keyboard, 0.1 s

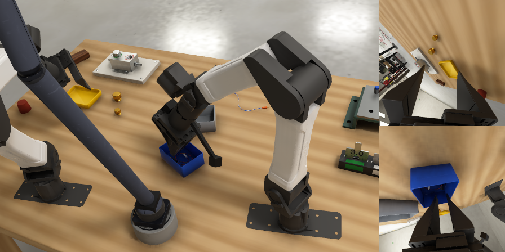R -143 781 787, -52 81 27, -62 -14 -77, 21. L -414 709 968, 25 78 57, -87 44 -23, 75. Camera 826, -9 66 74, 99 14 0

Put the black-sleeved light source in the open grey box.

R> a1 f3 w1
